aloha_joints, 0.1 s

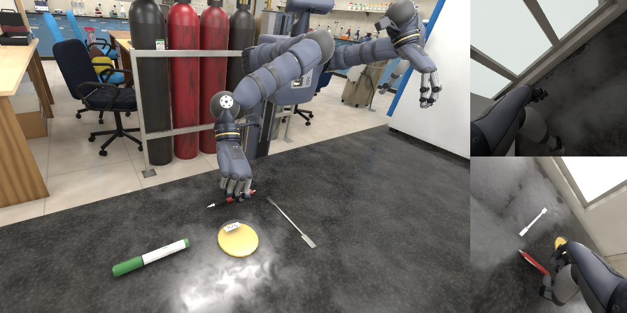R joints 109 3 114 97 116 61 63, 496 -572 15, 0 -22 -98, 100 -1 0, 11, tips 17 28 107, 17 66 108, 6 43 74, -10 40 66, -22 39 59. L joints 110 7 -81 82 -107 94 -107, 561 -61 243, 0 0 -100, -100 0 0, 96, tips 15 12 123, 21 -106 124, 4 -106 125, -13 -107 122, -28 -104 102. Torso joints 542. Camera 866 -823 409, -70 48 -53, 52 85 9
[1.928, 0.120, -1.422, 1.425, -1.871, 1.638, -1.868, 1.00, 0.015, 0.012, 0.123, 0.021, -0.106, 0.124, 0.004, -0.106, 0.125, -0.013, -0.107, 0.122, -0.028, -0.104, 0.102, 1.900, 0.055, 1.995, 1.696, 2.031, 1.063, 1.100, 0.12, 0.017, 0.028, 0.107, 0.017, 0.066, 0.108, 0.006, 0.043, 0.074, -0.010, 0.040, 0.066, -0.022, 0.039, 0.059, 0.542]

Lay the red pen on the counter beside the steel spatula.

[1.928, 0.120, -1.422, 1.425, -1.871, 1.638, -1.868, 1.00, 0.015, 0.012, 0.123, 0.021, -0.106, 0.124, 0.004, -0.106, 0.125, -0.013, -0.107, 0.122, -0.028, -0.104, 0.102, 1.897, 0.048, 2.000, 1.704, 2.039, 1.060, 1.096, 0.11, 0.017, 0.028, 0.107, 0.017, 0.066, 0.108, 0.006, 0.043, 0.074, -0.010, 0.040, 0.066, -0.021, 0.039, 0.059, 0.542]
